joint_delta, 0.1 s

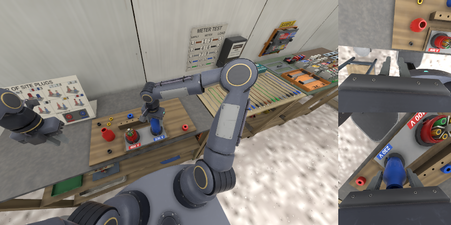R joints 7 35 45 105 -44 69 -84, 408 -71 136, 0 0 -100, 62 79 0, 63. L joints -28 0 -32 102 -21 78 1, 368 317 250, 1 0 -100, 1 -100 0, 21. Torso joints 530. Base. Camera 43 -25 677, 58 -21 -78, -34 -94 0

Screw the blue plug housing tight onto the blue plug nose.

R500499500500501501499460 B500500500
